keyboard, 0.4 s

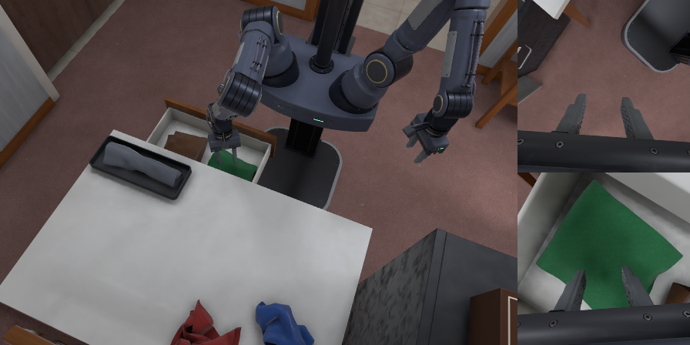R -64 1217 697, 10 95 -31, -97 2 -25, 47. L 507 917 571, 0 100 0, -24 0 97, 45. Base. Camera 1940, 4 88 47, 100 -5 0

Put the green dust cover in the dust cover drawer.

R> d17 f8 s19 i5 e15
